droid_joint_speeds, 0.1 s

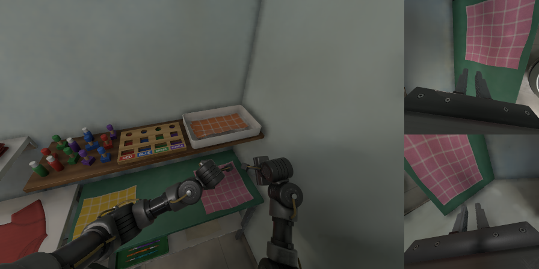R joints 12 -8 11 114 -26 -92 98, 559 -239 937, 55 4 -83, 83 6 56, 18. L joints 36 2 -65 97 14 -99 -36, 541 -16 937, 55 4 -83, -83 -7 -56, 18. Torso joints 834. Base. Head 0 41. Camera 134 0 1538, 75 0 -66, 0 -100 0

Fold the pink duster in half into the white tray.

[0.01, 0.00, 0.00, 0.00, 0.02, -0.01, -0.02, 0.83, 0.00, -0.01, 0.01, 0.00, -0.01, -0.01, 0.00, 0.84, -0.093, 0.000, 0.000, 0.00, 0.00, 0.00]
